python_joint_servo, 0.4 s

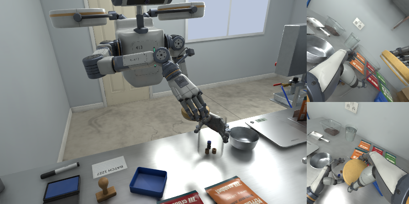R joints 86 19 -82 89 58 -65 74, 530 64 208, -3 32 -95, 100 10 0, 94, tips 15 -9 124, 21 99 125, 4 101 125, -13 96 122, -28 95 106. L joints 0 11 -11 93 -27 -4 121, 547 117 103, 69 -72 -10, -72 -69 -9, 93, tips 15 2 124, 21 -108 119, 4 -103 126, -12 -105 122, -28 -106 101. Torso joints 678. Camera 1068 -239 526, -88 24 -42, 29 96 -6
right.servo_j([1.492, 0.340, -1.432, 1.546, 1.014, -1.142, 1.292])
right.gripper.move(0.094)
right.move_thumb(0.015, -0.009, 0.124)
right.move_index(0.021, 0.099, 0.125)
right.move_middle(0.004, 0.101, 0.125)
right.move_ring(-0.013, 0.096, 0.122)
right.move_little(-0.028, 0.095, 0.106)
left.servo_j([0.004, 0.199, -0.192, 1.626, -0.472, -0.064, 2.109])
left.gripper.move(0.093)
left.move_thumb(0.015, 0.002, 0.124)
left.move_index(0.021, -0.108, 0.119)
left.move_middle(0.004, -0.103, 0.126)
left.move_ring(-0.012, -0.105, 0.122)
left.move_little(-0.028, -0.106, 0.101)
torso.move(0.678)

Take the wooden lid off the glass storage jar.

right.servo_j([1.412, 0.534, -1.485, 1.741, 0.906, -1.117, 1.418])
right.gripper.move(0.079)
right.move_thumb(0.015, 0.036, 0.126)
right.move_index(0.020, 0.075, 0.127)
right.move_middle(0.005, 0.087, 0.125)
right.move_ring(-0.012, 0.090, 0.122)
left.servo_j([0.005, 0.206, -0.198, 1.636, -0.464, -0.078, 2.116])
left.gripper.move(0.078)
left.move_thumb(0.014, -0.027, 0.125)
left.move_index(0.020, -0.101, 0.122)
left.move_middle(0.005, -0.081, 0.126)
left.move_ring(-0.012, -0.100, 0.123)
left.move_little(-0.028, -0.105, 0.102)
torso.move(0.676)
